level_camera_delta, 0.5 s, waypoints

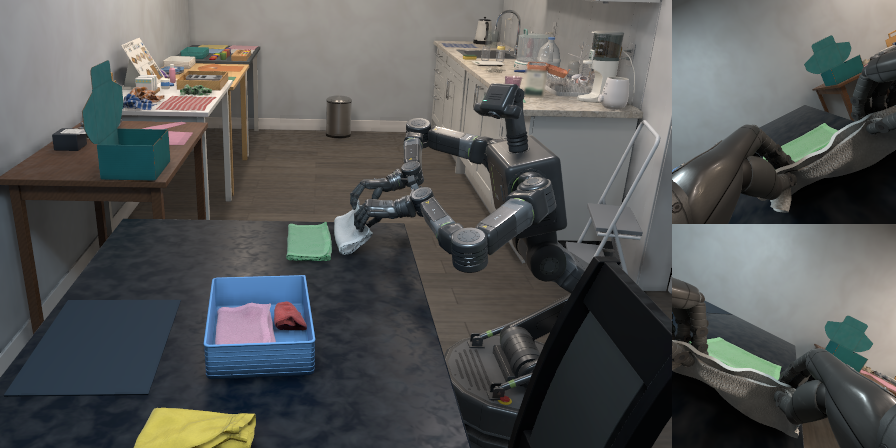R 96 787 2128, -50 82 -27, -85 -52 -1, 2, tips 17 43 122, 21 61 126, 4 59 126, -13 54 121, -28 55 110. L 100 789 1978, -50 83 25, 86 52 2, 3, tips 16 -34 126, 24 -51 126, 4 -54 126, -12 -46 121, -28 -49 109. Base. Camera 1632, 1 37 93, 100 -2 0

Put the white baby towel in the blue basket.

R489481499500500498498t501516493i499485495m500493497r500500500l500499500 L488482500500500498497t502469487i496516493m501509495r500501500l500500500 B500500500
